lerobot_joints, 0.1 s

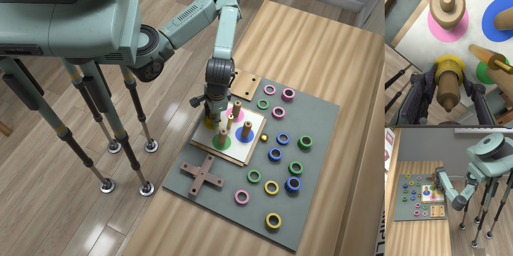R joints -43 106 69 138 64 91 61, 476 -153 929, 0 0 -100, 34 -94 0, 45. Torso joints 619. Base. Camera 419 -686 1819, -2 48 -88, 100 3 0
{"j1.pos": -42.6, "j2.pos": 106.1, "j3.pos": 68.7, "j4.pos": 138.0, "j5.pos": 63.7, "j6.pos": 91.4, "j7.pos": 61.2, "grip.pos": 38, "t1.pos": 618.6, "forward.pos": 0.0, "left.pos": 0.0, "turn_left.pos": 0.0}

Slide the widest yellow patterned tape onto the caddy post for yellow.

{"j1.pos": -42.6, "j2.pos": 106.1, "j3.pos": 68.7, "j4.pos": 138.0, "j5.pos": 63.7, "j6.pos": 91.4, "j7.pos": 61.2, "grip.pos": 49, "t1.pos": 618.6, "forward.pos": 0.2, "left.pos": 0.0, "turn_left.pos": 0.0}
